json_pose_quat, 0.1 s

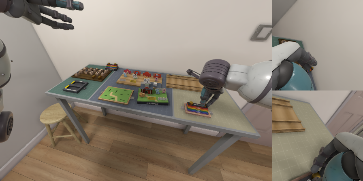R 699 -315 50, 0 0 -100, 54 -84 0, 8, tips 20 45 152, 34 72 153, 9 76 154. L 657 299 447, 76 -62 -21, -54 -77 33, 119, tips 21 14 152, 30 -130 154, 6 -130 154. Base. Camera 250 12 453, 78 11 -62, 14 -99 0
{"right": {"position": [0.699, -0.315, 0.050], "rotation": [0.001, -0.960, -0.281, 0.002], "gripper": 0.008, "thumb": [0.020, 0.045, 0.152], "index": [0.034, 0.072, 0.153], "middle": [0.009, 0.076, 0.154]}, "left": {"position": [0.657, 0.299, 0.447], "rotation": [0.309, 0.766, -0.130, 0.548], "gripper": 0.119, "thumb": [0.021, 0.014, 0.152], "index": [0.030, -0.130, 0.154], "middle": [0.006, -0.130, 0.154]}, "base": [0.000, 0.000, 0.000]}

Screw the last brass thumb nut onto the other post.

{"right": {"position": [0.699, -0.315, 0.048], "rotation": [-0.003, -0.969, -0.247, 0.003], "gripper": 0.000, "thumb": [0.027, 0.060, 0.147], "index": [0.032, 0.067, 0.151], "middle": [0.008, 0.067, 0.150]}, "left": {"position": [0.657, 0.299, 0.446], "thumb": [0.021, 0.013, 0.152]}}
